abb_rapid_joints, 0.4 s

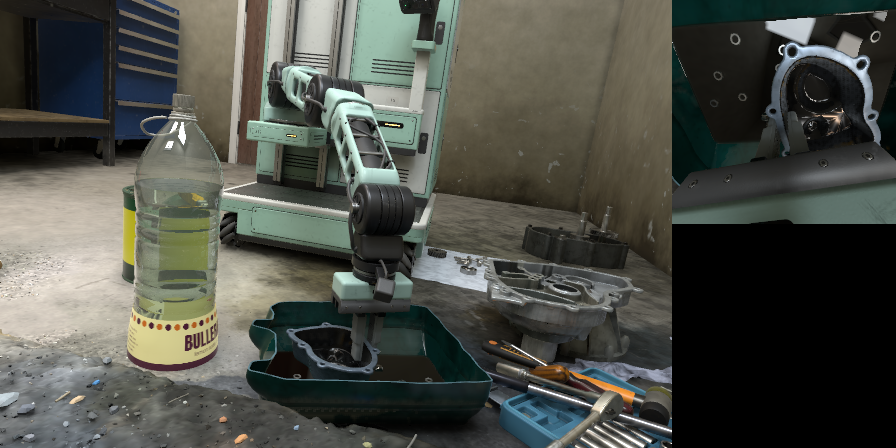R joints -32 91 -3 31 4 58 -2, 805 241 47, -1 0 -100, 53 -85 -1, 12. Torso joints 40. Camera 1475 327 390, -95 -22 -22, -24 96 11
MoveAbsJ [-32.4,90.6,-3.2,31.3,4.2,58.4,-1.5], vmax, fine, tool0;
g_MoveTo 12.4;
Set_torso [39.8];

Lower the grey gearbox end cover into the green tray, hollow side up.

MoveAbsJ [-32.5,91.8,-3.3,29.7,4.1,58.6,-1.2], vmax, fine, tool0;
g_MoveTo 0.0;
